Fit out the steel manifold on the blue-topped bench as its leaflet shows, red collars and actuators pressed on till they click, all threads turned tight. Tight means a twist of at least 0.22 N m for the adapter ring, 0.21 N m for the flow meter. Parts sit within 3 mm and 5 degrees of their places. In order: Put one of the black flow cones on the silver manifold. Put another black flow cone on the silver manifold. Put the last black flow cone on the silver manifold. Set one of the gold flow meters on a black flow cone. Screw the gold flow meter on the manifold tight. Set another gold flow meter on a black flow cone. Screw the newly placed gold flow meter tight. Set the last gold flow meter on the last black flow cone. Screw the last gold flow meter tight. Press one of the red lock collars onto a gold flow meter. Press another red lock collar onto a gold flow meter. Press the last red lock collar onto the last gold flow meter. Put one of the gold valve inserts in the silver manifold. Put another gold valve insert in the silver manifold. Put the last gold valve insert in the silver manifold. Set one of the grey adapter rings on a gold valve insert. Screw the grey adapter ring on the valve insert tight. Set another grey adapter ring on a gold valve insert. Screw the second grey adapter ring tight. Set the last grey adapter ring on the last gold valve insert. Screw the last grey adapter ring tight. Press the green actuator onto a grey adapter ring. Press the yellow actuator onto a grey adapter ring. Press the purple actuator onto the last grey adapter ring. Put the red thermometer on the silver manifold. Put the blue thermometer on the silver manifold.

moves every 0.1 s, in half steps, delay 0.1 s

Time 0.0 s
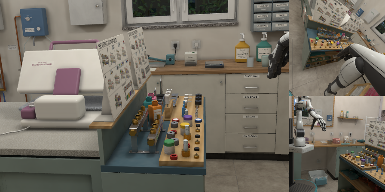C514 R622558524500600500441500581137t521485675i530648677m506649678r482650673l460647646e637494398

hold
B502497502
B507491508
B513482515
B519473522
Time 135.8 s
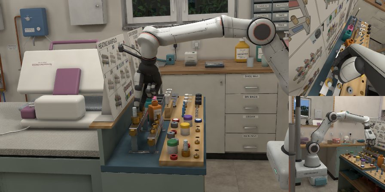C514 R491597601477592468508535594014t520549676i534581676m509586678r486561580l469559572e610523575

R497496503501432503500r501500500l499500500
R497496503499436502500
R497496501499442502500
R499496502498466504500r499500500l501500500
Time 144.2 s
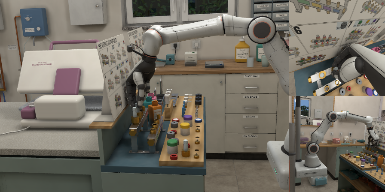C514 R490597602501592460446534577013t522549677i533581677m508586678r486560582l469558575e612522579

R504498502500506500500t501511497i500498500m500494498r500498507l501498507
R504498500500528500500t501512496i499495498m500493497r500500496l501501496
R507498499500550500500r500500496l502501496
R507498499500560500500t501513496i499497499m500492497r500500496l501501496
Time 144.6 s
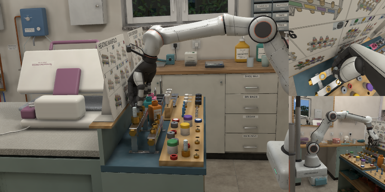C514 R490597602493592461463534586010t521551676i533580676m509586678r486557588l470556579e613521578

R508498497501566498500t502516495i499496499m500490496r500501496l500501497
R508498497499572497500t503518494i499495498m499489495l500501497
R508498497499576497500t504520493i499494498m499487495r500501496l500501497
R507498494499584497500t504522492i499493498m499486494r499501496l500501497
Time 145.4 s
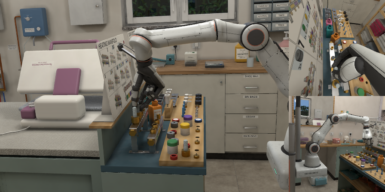C514 R491597601460592497572533561009t520552676i533579677m509585678r486560580l469559573e599531572

R500500494496584500500t505519494m499488495r500502499
R502500496497552501500t505518494i499496498
R503500499497518501500m500489495
R502500501t504518494
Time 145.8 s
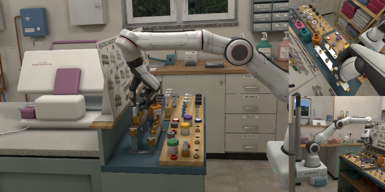C514 R490597601463592513590533528009t521552676i533579677m508585678r486561580l469559572e589540572

Ri499496499
Rt502514496i499497499m499492497
R501498503t501505499i500499500m500497499
R501498503499492502500t500499500i500501500m500501500
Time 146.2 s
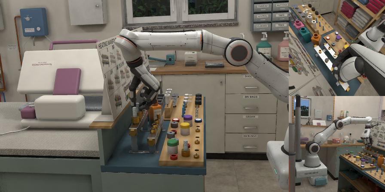C514 R490597601463592512590533528010t521551676i533579677m508585678r486561580l469559572e588541573

R502498505499460502500t500499500m500502500
R503498508500428500500i500501500
R503496508499408502500
R503496508499398502500m500499500
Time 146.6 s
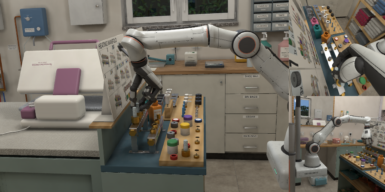C514 R490598602462592493568533566013t522550676i533581677m509587678r486561580l469559572e599530573

R503494508499400502500
R499494508500406500500
R498494506502414501500
R498496506501420503500i500499499
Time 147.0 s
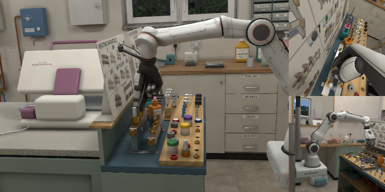C514 R491597602475592470515534593013t522549676i534581677m509586678r486561580l469559572e609524574

R498496504498428504500
R497496503499434502500m500499500
R495494502501436503500
R495496502500442504500i499499500
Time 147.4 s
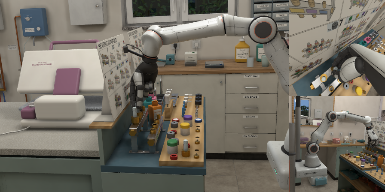C514 R490597602497592460459535584013t522550676i534581676m509586678r486561580l469559572e612522578

R499496502498466504500
hold
hold
hold
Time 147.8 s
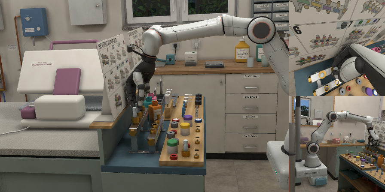C514 R490597602502591460446535577013t522549677i533581677m509586678r486561580l469559572e612522579

Rt501509498i500501500m500495498r500496513l501496511
R503498499500506500500t501516495i499497499m500492496r500497509l501497507
R504498500500528500500t502519494i499495499m500490496r500499502l501500502
R507498499500550500500i499494498r500501496l501501497
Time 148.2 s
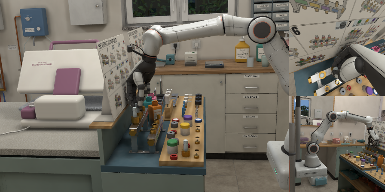C514 R490597602497591460454535582011t521551676i533580676m509586678r486558588l469556579e613522578

R507498499500560500500t502518494m499489495r500501496l501501497
R508498497501566498500t503520493i499494498m499487494r500501496l501501497
R508498497499572497500t504521492i499494498m499486494
R508498497499576497500t504522492r500501496l500501497
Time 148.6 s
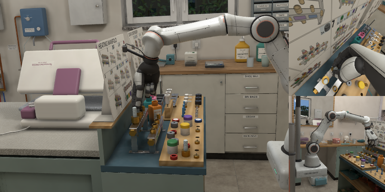C514 R490597602480592465492534594010t521552676i533580676m509586678r486560583l470558575e613521576

R509498495499584497500r499501497
R507498494499590497500t504521493l500501498
R505498493496596498500r499501499l500501499
R503498493496600498500
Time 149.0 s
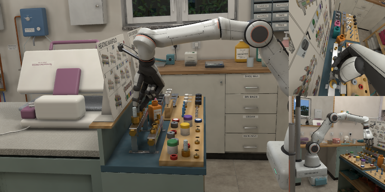C514 R490597601462592489558533574010t521552676i533579676m509586678r485560580l469559572e603527572

R503498493496598498500t504520493i499495498m499487494
R500500494496584498500t504519493
R502500496496550500500
Rt504519494
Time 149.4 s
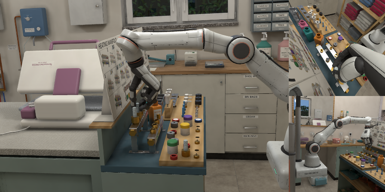C514 R490597601463592513590533528010t521552676i533579676m509585678r485561580l469560572e588541573

hold
Rt504521493
Rt503516495i499497499m500491496
Rt501505499i500499500m500497499
R502498501499492502500t500499500i500501500m500501500
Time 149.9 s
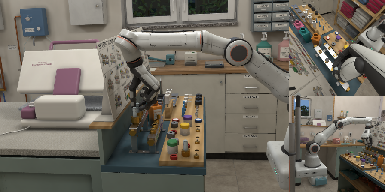C514 R490597601463592512590533527010t521551676i533579676m509585678r485561580l469560572e588541573

R503498503499460502500t500499500i500501500
R503498508500426500500m500501500
R503496508500408500500
R503496508497400501500
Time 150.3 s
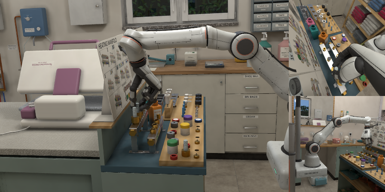C514 R490598602461592497574533559013t521549676i533581676m509586678r485561580l469560572e599530572

R501496509499400502500m500499500
R499494508499404502500
R498496506502412501500
R498496506501420503500r501500500l499500500
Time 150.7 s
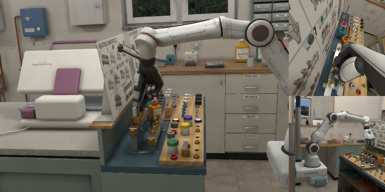C514 R491597602474592470515535593013t521549676i533581677m509586678r485561580l469560572e610523575

R498496504501426503500
R497496503499432502500i500499499
R497496503499438502500
R495496502499444502500i500498499r499500500l501500500
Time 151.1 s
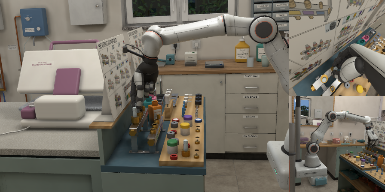C514 R491597602494592460465535587013t521549676i533581676m509586678r486561580l467560572e612522578

R497496501501464503500
hold
Rt499501499
hold
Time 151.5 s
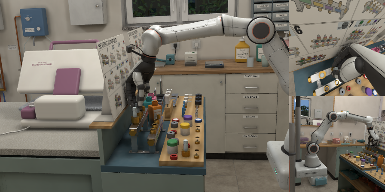C514 R490597602502592460447534577013t521549676i533580676m509586678r486561580l468560572e612522579

R504498502499500502500t500504499i500505502m500498499r500497514l502496512
Rt502512497i500501500m500494497r500497511l502496509
R504498502500506500500t502515496i499498500m500492497r500499503l502499503
R504498500500528500500
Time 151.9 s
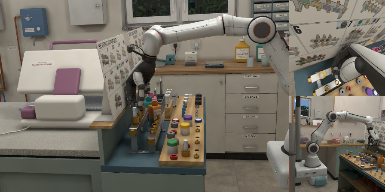C514 R490597602501592460447534577012t521551676i533582677m509586678r486558590l469556581e612522579

R506498500500550500500t501515495i499497499m499491496
R507498499500562500500t502517495i500496499m499489496r500501496l501501497
R507498499498566499500t503519494i500496498m499488495r500501496l500501497
R508498497499570497500t504522493i499495498r500501496l500501497
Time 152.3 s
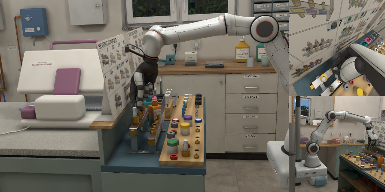C514 R491597602485592463480534592010t520552676i533580676m509586678r486559584l470558576e613521576

R506500496499576497500t505523492i499494498m499486494r500501496l500501497
R507500494499584497500t505525491i499493498m499484493
R507500494499592497500t505524491m499485493r499502498l500501498
R505500493499598497500t504523492i499494498
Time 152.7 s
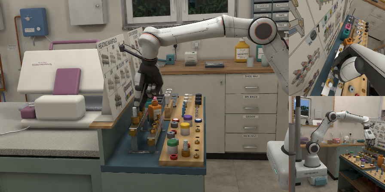C514 R491597601466592478536534587009t520552676i533579676m509585678r486560580l469559573e607525573

R503500493496602498500t504522492i499496498m499486494
R500500494496596498500t504521492m500487494r500501499
R500500496498584499500t505520493
R501500498497550501500i499496499
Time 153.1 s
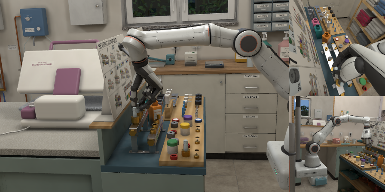C514 R490597601462592508586532540009t520552676i533579676m509585678r486561579l469559572e590539572

hold
hold
Rt503516495i499497499m499490496
R502500505499492502500t501505499i500499500m500497499
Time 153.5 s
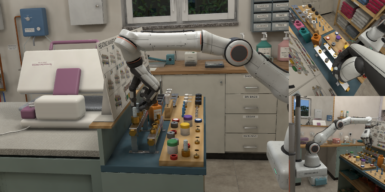C514 R490597601463592512590533528009t520552676i533579676m509585678r486561579l469559572e588541573

R503498508499460502500t500499500i500501500m500501500
R502498510497426501500t500499500i500502500m500502500
R502498510497406501500
R503498508499400502500
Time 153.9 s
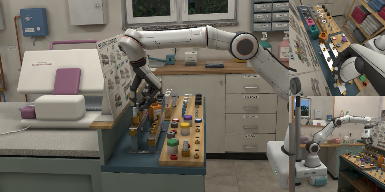C514 R490597602461592500578533552013t520550676i533580676m509586678r486561579l469559572e595534573

R501496507501400503500i500499500m500499500
R500496506502404501500
R500496506500412500500t500501499
R498496506499420502500
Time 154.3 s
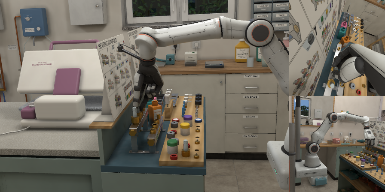C514 R491598602475592470515534593013t520550676i533581676m509586678r486561579l469559572e610523575

R497496503500428504500
R497496503501432503500t500502500i500498500
R497496503499436502500r501500500l499500500
R497498501499442502500i500498499
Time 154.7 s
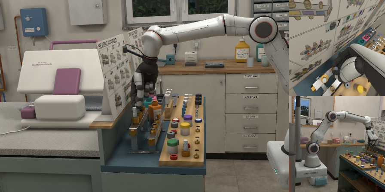C514 R490597602491592461470535589013t520550676i533581677m509586678r486561579l469559572e612522577

R499498502498466504500
Rt500502499
R504496502499498502500r499500500l501500500
hold
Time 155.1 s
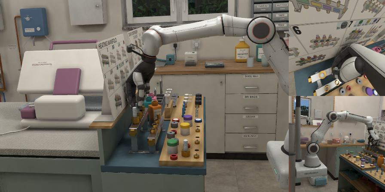C514 R490597602501591459447535577012t521550676i534580676m509586678r487561579l468559572e612522579

R502498501
Rt501499501i500505502m500497500r500496515l502496513
R502498501500502500500t501504499i500503501m500497499r500496514
R503498499500506500500t502516495i499497499m500492496r500498508l501498507
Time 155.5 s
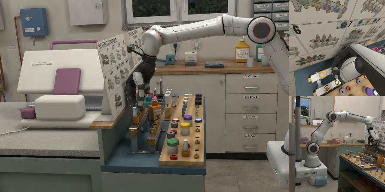C514 R490597602501591460446535577014t521549676i534582677m509585678r486558587l469556579e612522579

R505498498500526500500t502522493i498492497m499490495r500500496l501501497
R507498499500550500500t502513496i499496499m500493497r500500496l501501496
R509498499500562500500t502513496m499491496r500500496l501501496
R509498499501566498500t503516495i499496499m499489496r500501496l501501497
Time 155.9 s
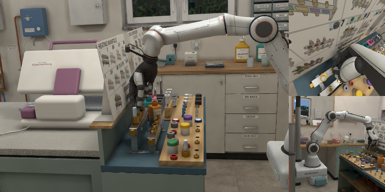C514 R490597602488591461473534590011t520552676i533580677m509586678r486557588l470556579e614521577

R508498497501570498500t503518494i499495498m499488495l501501497
R508498497499576497500t504521493i499494498m500487495r500501496l500501497
R507498494499584497500t504523491i499493497m500487494r499501496l500501497
R507498494499592497500t504524491l500501497
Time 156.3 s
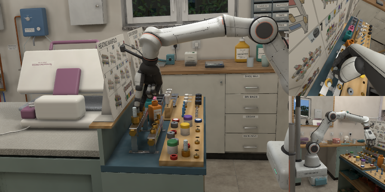C514 R491597602468592476528533590010t520552676i533579676m509586678r486558583l470558575e609523574

R505500493496596498500t505522492r499501497l500501498
R503500493496598498500r500502498l500501498
R502500494496596498500i499495498l500501499
R500500494496586498500
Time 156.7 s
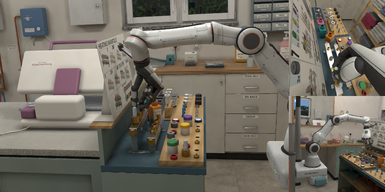C514 R490597601460592501577533555009t517552675i533578676m509586678r486560580l469559573e599531572

R502500496496552500500t509521493r499501499
Rt511520493
Rt512520493
hold
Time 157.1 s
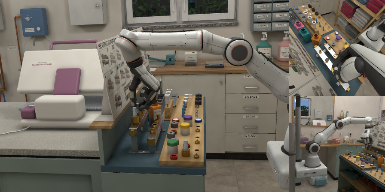C514 R490597601462592513590533528008t516553675i533578676m509586678r485561579l469560572e588541573

Rt509515495i499497499m499489495
Rt503505499i500499500m500496499
R501500503498492499500t500499500i500501500m500501500
R502500505502452494500t500499500i500502500m500502500
R501500507508412490500t500498500i500502500m500503500
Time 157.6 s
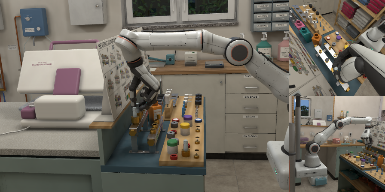C514 R490597602463592510588532535010t515551675i533579676m509586678r485561579l469560572e591538572

R502496505511396489500t500498500i500503500m500503500
R500494504512394492500t501494500i500506501m500505500r500499502l500499502
R501494503515398495500t504488500i500511501m500507500r501496504l500500504
R501496503516404498500t505490501i500510502m500505500r500498509l500498505
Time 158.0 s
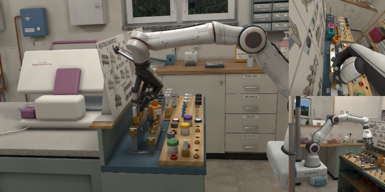C514 R490598602470595490540522589020t516546675i533584676m509591678r485560581l468559573e606525571

R500496500520404500500t504494501i500508501r500499506l502497508
R501498498526404500500r500500504l501498505
R502502496532406502500r500500503
R502506494534412506500t501500500r500500503l500500502
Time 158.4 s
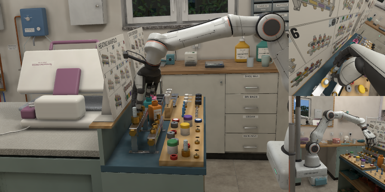C514 R491598601482598488470506595035t520538676i533594678m510595678r486558588l469557581e621517571

R504512495535414510500r500500503l500500502
R506518496532420511500r500500503
R507522499523434512500r500500503l501499502
R506524500517448511500
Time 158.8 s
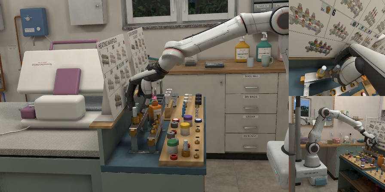C514 R491602601481598500420484557035t521538676i533594678m510595678r486557592l469557583e631514572

R504516502510472508500
R502510501
hold
hold
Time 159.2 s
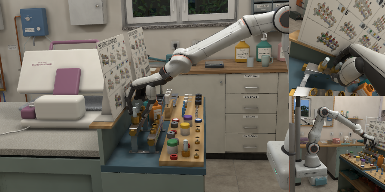C514 R491606601476597502412477541035t521538676i533594678m510595678r486557593l470556584e632513573

hold
Rt500502500i500499500m499497500
R502498501499502502500t500508500i500493500m499495500
Rt500510500i500491500m500495500
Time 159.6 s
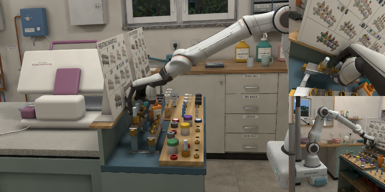C514 R491606601476597502412477542031t521540676i533592678m509592678r486557593l470556584e632513573

R502498501500504500500t500499500i500496500m500495500
R502500501500510500500t501505499m500497499
R503500499500518500500t502518494i499494497m499492496r500500497l500500497
R503500497500528500500t503531490i498488496m499487494r500500496l501501496
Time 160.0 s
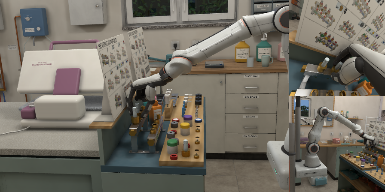C514 R491606601476597503415477547027t521542677i534589678m509590678r486557593l470556584e632513572

R501498498500536500500t504533488i498485495m499485493r500500496
R499498497502546501500t505531489m500484493r500500496l501501496
R499498497502552501500r500500496
R498496499502554501500r500501496l501501497
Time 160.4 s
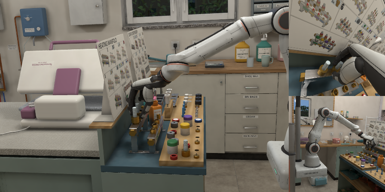C514 R491606600477597510432477570023t518545676i535588677m509590678r486557588l470557579e629514570

R498496499502554501500t508530490m499483493r500501496l500501497
R500498500502556501500
R500498500500554500500t512531490r500501496l500501497
R502498501500534500500
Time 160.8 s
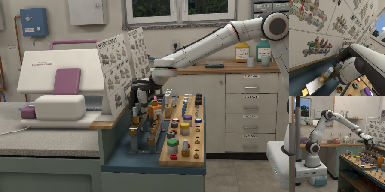C514 R490606600483597519470476592022t514545675i535586677m509591678r486558583l470558575e614520566

Rt514529490i497489496r499501497l500501497
Rt515528491r499502498
hold
R506498502500504500500t512521494i497492497m499486494
Rt504507498i499497499m500495498r500499500
